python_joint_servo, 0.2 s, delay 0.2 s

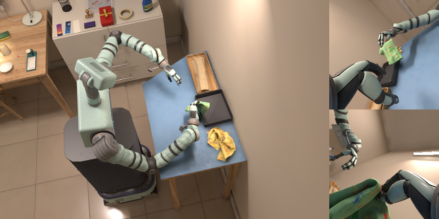R joints 40 12 -4 92 110 -57 -58, 577 -18 187, 50 76 -42, 0 48 88, 0, tips 12 29 106, 17 43 106, 3 41 106. L joints 48 82 -42 119 99 -35 2, 492 198 132, 22 -27 -94, -59 73 -35, 58, tips 13 -4 104, 18 -74 105, 3 -74 105. Torso joints 223. Base. Camera 353 -902 1616, 2 53 -85, 98 -19 -9
right.servo_j([0.694, 0.215, -0.070, 1.612, 1.923, -0.995, -1.019])
right.gripper.move(0.000)
right.move_thumb(0.012, 0.029, 0.106)
right.move_index(0.017, 0.043, 0.106)
right.move_middle(0.003, 0.041, 0.106)
left.servo_j([0.841, 1.433, -0.738, 2.084, 1.732, -0.605, 0.042])
left.gripper.move(0.058)
left.move_thumb(0.013, -0.004, 0.104)
left.move_index(0.018, -0.074, 0.105)
left.move_middle(0.003, -0.074, 0.105)
torso.move(0.223)
base.move(0.000, 0.000, 0.000)

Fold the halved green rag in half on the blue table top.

right.servo_j([0.817, 0.218, -0.133, 1.450, 1.922, -0.928, -1.085])
right.move_thumb(0.014, 0.044, 0.101)
right.move_index(0.017, 0.034, 0.103)
right.move_middle(0.004, 0.035, 0.104)
left.servo_j([0.853, 1.427, -0.751, 2.131, 1.429, -0.629, 0.414])
left.move_thumb(0.012, -0.004, 0.104)
left.move_index(0.018, -0.075, 0.105)
left.move_middle(0.003, -0.075, 0.105)
